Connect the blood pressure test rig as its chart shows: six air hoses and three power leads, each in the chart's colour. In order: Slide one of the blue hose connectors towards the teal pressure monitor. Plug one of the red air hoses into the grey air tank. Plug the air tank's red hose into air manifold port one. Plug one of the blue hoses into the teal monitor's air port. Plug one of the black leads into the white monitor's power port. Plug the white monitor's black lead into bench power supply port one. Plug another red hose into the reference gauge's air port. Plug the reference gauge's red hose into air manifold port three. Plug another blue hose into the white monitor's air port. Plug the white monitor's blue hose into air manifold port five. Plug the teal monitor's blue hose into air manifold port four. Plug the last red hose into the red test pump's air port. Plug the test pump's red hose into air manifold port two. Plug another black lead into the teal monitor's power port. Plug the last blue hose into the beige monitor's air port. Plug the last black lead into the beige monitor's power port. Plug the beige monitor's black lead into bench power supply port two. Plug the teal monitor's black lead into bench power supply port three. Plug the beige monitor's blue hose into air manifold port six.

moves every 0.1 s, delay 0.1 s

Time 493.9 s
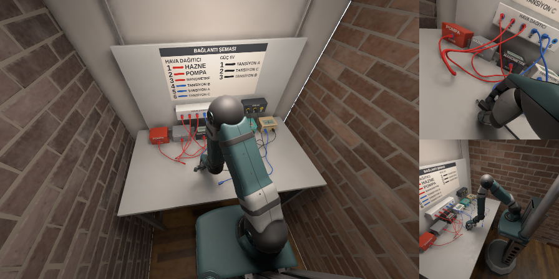C550 R485704361470595498494500600012t515528624i516565625m507543574e510568326 E493550

Ri500497500
Rt500503500i500497500
Rt500503500i500497500
Ri500496500
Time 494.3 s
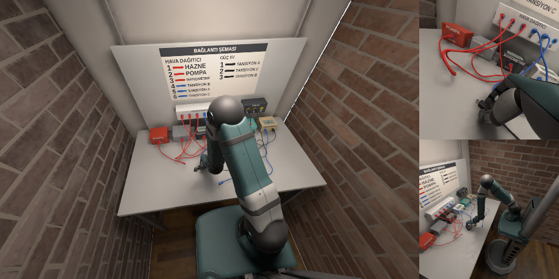C550 R485704361470595498494500600005t516532624i516562625m507543574e510567326 E493550

Rt499503500i500496500
Rt500501500i500498500
Rt500505498i501495498m500500499
Rt501509497i502492497m500500497
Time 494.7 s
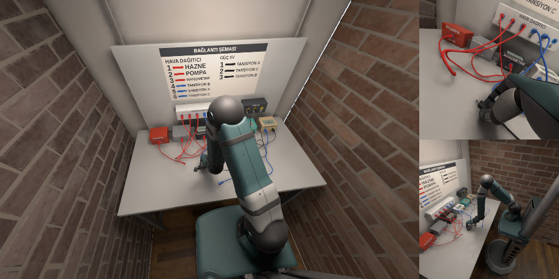C550 R485704361470595498494500600004t515533624i516560626m507543574e510567326 E493550

hold
Rt501509497i501491497m500500497
Rm500500497
Rt501509498m500500497
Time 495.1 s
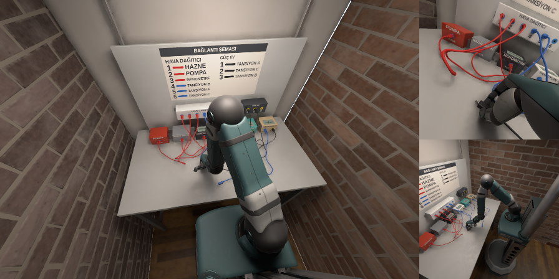C550 R485704361470595498494500600002t515535623i516559625m507544570e510567326 E493550

Rm500500497
hold
Rm500500497
hold
